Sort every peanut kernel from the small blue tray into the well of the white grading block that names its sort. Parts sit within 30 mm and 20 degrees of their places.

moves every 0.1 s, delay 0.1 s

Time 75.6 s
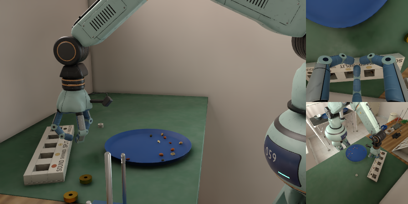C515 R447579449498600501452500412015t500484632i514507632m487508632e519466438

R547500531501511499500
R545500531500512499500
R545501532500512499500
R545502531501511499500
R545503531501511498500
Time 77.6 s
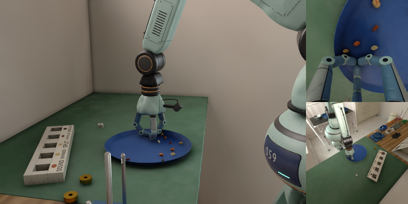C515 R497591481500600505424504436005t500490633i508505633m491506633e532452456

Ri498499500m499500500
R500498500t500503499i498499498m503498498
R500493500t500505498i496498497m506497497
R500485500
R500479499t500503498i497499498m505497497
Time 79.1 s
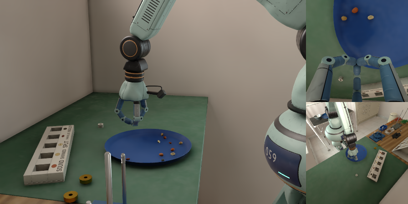C515 R476579482493599508434501425004t500490633i507504632m491506633e532451453

R446499504502489506500i497498497m505497496
R448500503502490506500t500504497i496498497m506496496
R447500503502490506500
R446500504502489506500
R447501504502489506500
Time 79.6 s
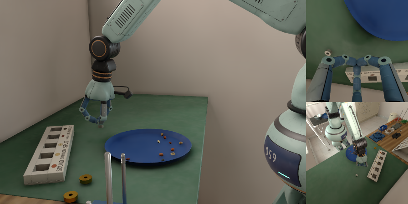C515 R450579484483598509449499414003t500490632i507504632m491506633e524461454

R447502503503489506500
R449503503503490507500
R452505503502490506500
R462507503501494504500
R475508502
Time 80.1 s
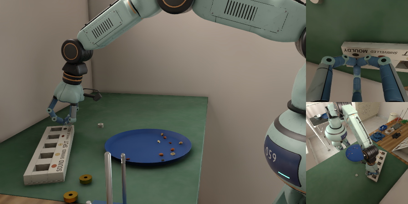C515 R423580486473596508466499406003t500490632i507504632m491505633e515481456

R487505501
Rt500503498i497498498m505497496
Ri498499499m505497497
R500500500500500501500
hold
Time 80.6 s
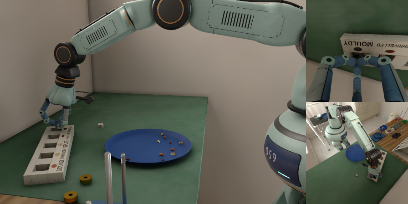C515 R418582487472596508466498406003t500490632i507504632m491506633e512491456

hold
R501503500
R500506500t500502499i498499499m503498498
Rt500501499i499500499m501499499
R500500500t500499500i501501500m499501500
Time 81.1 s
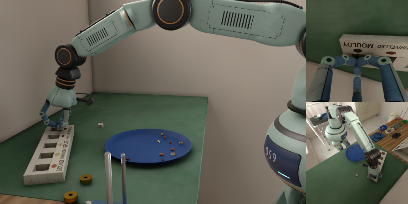C515 R418584487471595508466498406004t500490632i507504632m491506633e512491456

R500496500t500497500i503502500m497502500
R503494499t500495500i505503500m495503500
R514492493500500498500t500495500i506503500m496502500
R528491486499499497500
R541492481499499496500
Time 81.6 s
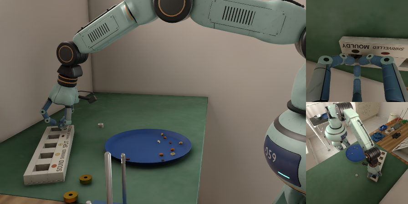C515 R422581485473596508467499406014t500485633i512507632m486508633e513487456

R548495478499500495500
R550497476499500494500
R550498476498500494500
R551499476498500494500m500499500
R550500476498500494500
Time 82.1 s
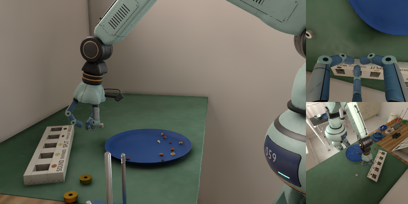C515 R448579472480598506467499406016t500484632i514508632m486508633e522463449

R550500476498500494500
R550500476498500494500
R550501476499499493500
R550501476499499493500
R549502477498500494500
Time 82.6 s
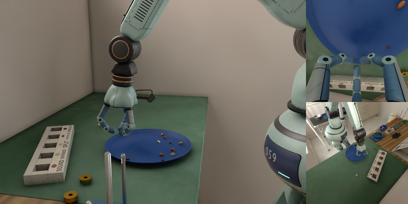C515 R478579457491600503468500405016t500484633i514508632m486508633e533446442

R549504477498500494500
R548507477498500494500
R544510479498500494500
R533512484
R520512490
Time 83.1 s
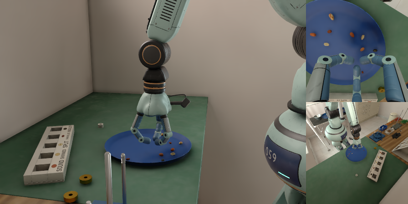C515 R502583446499600500468500405016t500484633i514508632m486508633e537441437

R510508495
R503503499
hold
hold
R499508499
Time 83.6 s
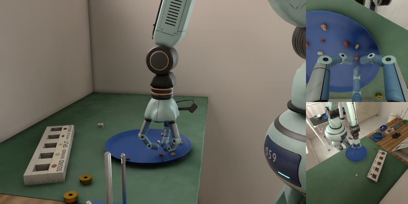C515 R505585445500600500468500405016t500484633i514508632m486508633e537442437

R499516499500501500500t500505500i496498500m505498500
R499515500
R500509500t500505500i496498500m505498500
R500504500t500505500i496498500m505497499
Rt500502500i498499500m501499500
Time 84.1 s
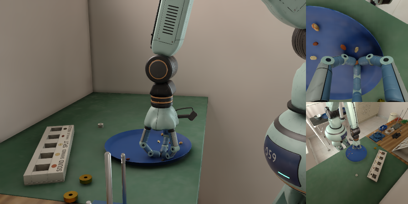C515 R504591444500600500467500406007t500489632i510506632m490506633e533446437

Rt500501499i498498498m503498498
Rt500502497i495497496m505497496
R500498500
R500493500t500502498i496498497
R500484500i497498498
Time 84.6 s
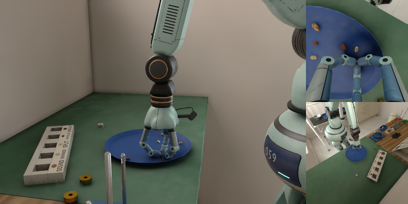C515 R504590444500600500467500406005t500490632i509505632m492505632e534445437

R500479500t500503498
R501485500
R501495500
hold
hold
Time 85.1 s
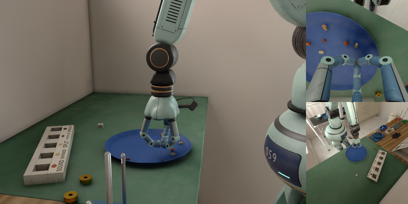C515 R504584444500600500467500406005t500490632i509505632m492505632e538441437

R490494496
R478489492
R465490487
R455493484
R450496482
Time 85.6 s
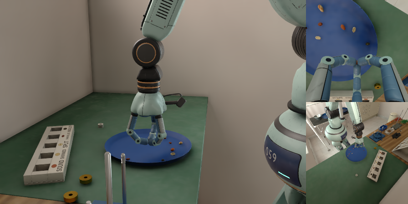C515 R490580440500600500467500406005t500490632i509505632m492505632e536443434

R450498481
R450499481
R449500481
R449500482
R450500481
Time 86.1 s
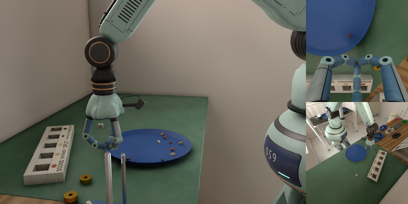C515 R466579431501600500467501406005t500490632i509505632m492505632e527452430

R449501481
R450502482
R452504483
R454506483
R465508487
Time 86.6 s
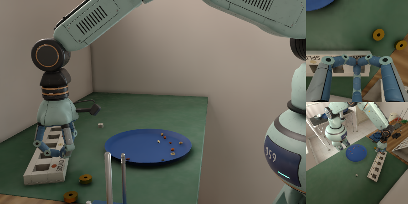C515 R439580421501600501467501406005t500490632i509505632m492505632e515473425

R477508492
R489505496
hold
R499500500
hold
